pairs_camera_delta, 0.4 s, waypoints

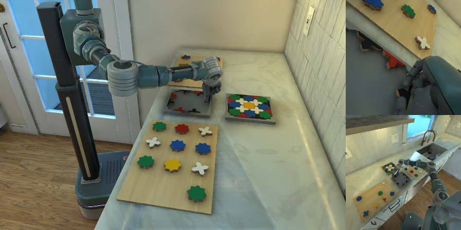R 148 -67 1142, 1 82 57, 20 -56 80, 9, tips 18 30 106, 18 64 108, 6 44 74, -10 41 64, -22 40 58. Base. Camera 610, -1 -82 -57

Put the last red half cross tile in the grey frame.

position x=-11 y=-42 z=+4 rotation rx=+0.0 ry=-7.8 rz=-5.3 grip=+1 thumb thumb_x=+0 thumb_y=-1 thumb_z=+0 index index_x=-1 index_y=+1 index_z=+0 middle middle_x=+0 middle_y=+0 middle_z=+0 ring ring_x=+0 ring_y=-1 ring_z=+1 little little_x=+0 little_y=+0 little_z=+2 | base forward=+0 left=+0 turn_left=+0.0
